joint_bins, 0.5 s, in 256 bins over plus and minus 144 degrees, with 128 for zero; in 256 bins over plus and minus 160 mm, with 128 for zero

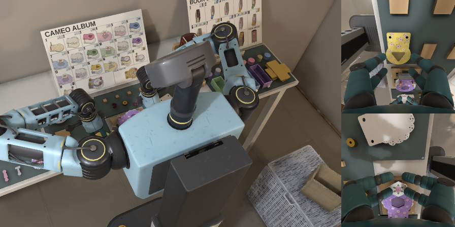R joints 96 28 -116 117 -96 75 89, 360 -94 48, 0 -14 -99, -100 0 0, 12, tips 19 -15 108, 19 14 107, -19 19 110, -19 -18 110. L joints 95 61 -115 135 -100 62 74, 329 144 70, 0 -21 -98, 100 0 0, 48, tips 19 32 131, 19 -32 131, -19 -32 131, -19 32 131. Torso joints 692. Base. Camera -371 351 1204, 48 -36 -80, -46 -88 12

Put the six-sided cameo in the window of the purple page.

126 122 130 124 129 129 130 27 128 128 128 128 128 128 128 128 128 128 128 128 128 128 128 128 128 128 128 111 128 128 128 128 128 128 128 128 128 128 128 128 128 128 128 128
